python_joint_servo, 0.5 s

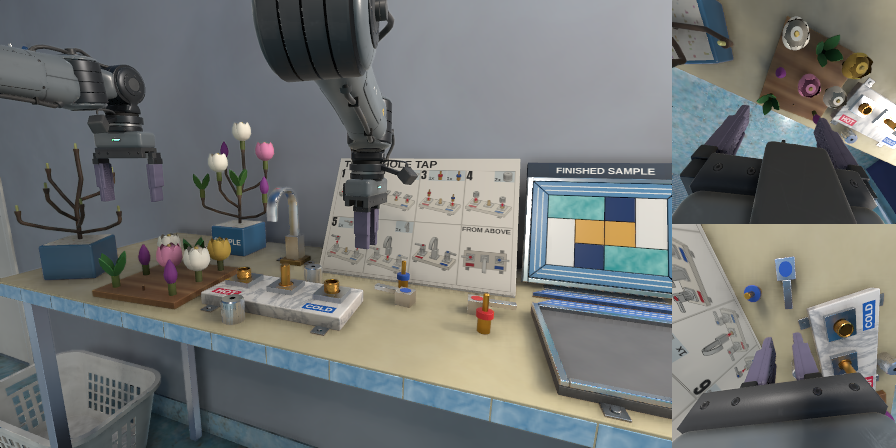R joints -2 1 9 85 -11 -83 -64, 408 -299 107, 0 0 -100, -91 41 0, 27. L joints -6 1 -11 103 -2 -97 13, 390 172 196, 0 0 -100, 0 -100 0, 94. Torso joints 709. Base. Camera -267 -299 275, 98 9 -20, 9 -100 0
right.servo_j([-0.038, 0.014, 0.161, 1.482, -0.185, -1.449, -1.120])
right.gripper.move(0.027)
left.servo_j([-0.106, 0.016, -0.194, 1.803, -0.037, -1.695, 0.232])
left.gripper.move(0.094)
torso.move(0.709)
base.move(0.000, 0.000, 0.000)

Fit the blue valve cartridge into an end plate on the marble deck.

right.servo_j([0.038, 0.061, 0.325, 1.344, -0.249, -1.390, -1.193])
